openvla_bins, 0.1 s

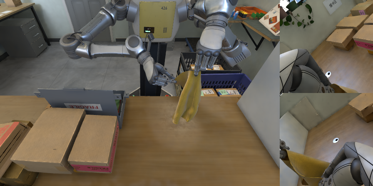R 145 -54 618, 91 35 20, -22 86 -47, 0, tips 17 44 135, 19 55 136, 7 48 68, -11 46 60. L 205 -77 512, -2 78 63, 35 -59 73, 0, tips 17 -42 135, 18 -56 136, 7 -49 67, -11 -46 60. Base. Camera 682, -1 -72 -69

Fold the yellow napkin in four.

126 127 127 125 121 132 0 128 128 128 128 128 128 128 128 128 128 128 128 128 128 131 128 128 128 1 128 128 128 128 128 128 128 128 128 128 128 128 128 128 128
